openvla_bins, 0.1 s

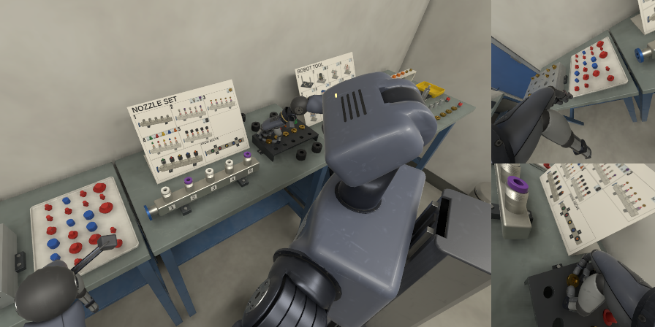R 100 -92 1132, -1 72 70, -97 -19 18, 13, tips 17 26 107, 18 64 107, 6 44 74, -10 40 66, -21 39 59. L -366 276 561, -1 71 70, 83 40 -39, 96, tips 15 12 123, 21 -106 124, 4 -106 125, -13 -107 122, -28 -104 102. Base. Camera 761, 1 -71 -70

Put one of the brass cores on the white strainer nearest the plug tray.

128 128 128 128 128 128 27 128 129 128 128 128 128 128 128 128 128 128 128 128 128 127 128 128 128 128 128 128 255 128 128 128 128 128 128 128 128 128 128 128 128 128 128 128 128 128 128
